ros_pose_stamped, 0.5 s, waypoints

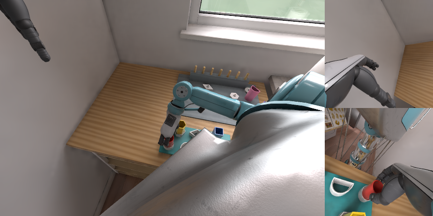R 256 -231 91, -2 2 -100, -28 96 2, 34, tips 15 21 124, 22 70 125, 4 70 126. L 472 -27 499, 0 0 -100, -100 0 0, 96, tips 15 12 123, 21 -106 124, 4 -106 125. Base. Head -40 54. Camera 81 -47 660, 45 -38 -81, -64 -77 0
right_pose: {position: {x: 0.2564, y: -0.2308, z: 0.0913}, orientation: {x: 0.141, y: -0.990, z: -0.009, w: 0.007}}
right_gripper: {position: 0.0339}
right_thumb: {thumb_x: 0.0151, thumb_y: 0.0213, thumb_z: 0.1240}
right_index: {index_x: 0.0216, index_y: 0.0703, index_z: 0.1253}
right_middle: {middle_x: 0.0040, middle_y: 0.0701, middle_z: 0.1256}
left_pose: {position: {x: 0.4723, y: -0.0273, z: 0.4993}, orientation: {x: 0.707, y: -0.707, z: 0.000, w: 0.000}}
left_gripper: {position: 0.0960}
left_thumb: {thumb_x: 0.0152, thumb_y: 0.0120, thumb_z: 0.1231}
left_index: {index_x: 0.0212, index_y: -0.1057, index_z: 0.1242}
left_middle: {middle_x: 0.0041, middle_y: -0.1062, middle_z: 0.1253}
base: {forward: 0.0000, left: 0.0000, turn_left: 0.000}
head: {pan: -0.696, tilt: 0.941}

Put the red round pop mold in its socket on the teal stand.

right_pose: {position: {x: 0.2557, y: -0.2317, z: 0.0915}, orientation: {x: 0.141, y: -0.990, z: -0.010, w: 0.007}}
right_gripper: {position: 0.0498}
right_thumb: {thumb_x: 0.0149, thumb_y: 0.0146, thumb_z: 0.1242}
right_index: {index_x: 0.0218, index_y: 0.0786, index_z: 0.1255}
right_middle: {middle_x: 0.0038, middle_y: 0.0793, middle_z: 0.1257}
left_pose: {position: {x: 0.4718, y: -0.0276, z: 0.4998}, orientation: {x: 0.707, y: -0.707, z: 0.000, w: 0.000}}
base: {forward: -0.0005, left: 0.0006, turn_left: 0.000}
head: {pan: -0.694, tilt: 0.939}
